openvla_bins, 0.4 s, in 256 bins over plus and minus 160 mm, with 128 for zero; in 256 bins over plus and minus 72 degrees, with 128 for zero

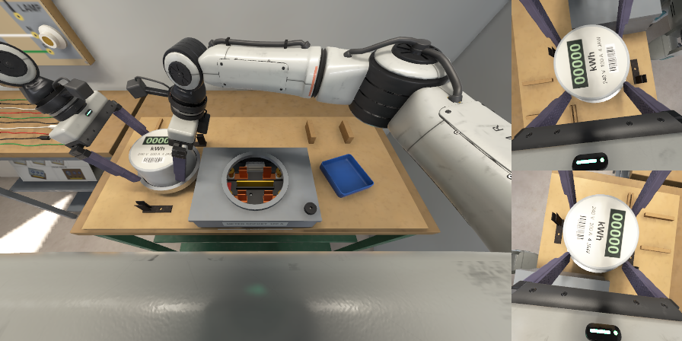R -196 -40 482, -34 51 79, 0 -84 54, 128. L -318 -39 482, 35 51 79, 0 84 -54, 128. Base. Head 0 57. Camera 475, 0 -54 -84

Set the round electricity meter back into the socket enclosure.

117 129 130 128 128 128 254 138 129 130 128 128 128 255 128 128 128 128 128
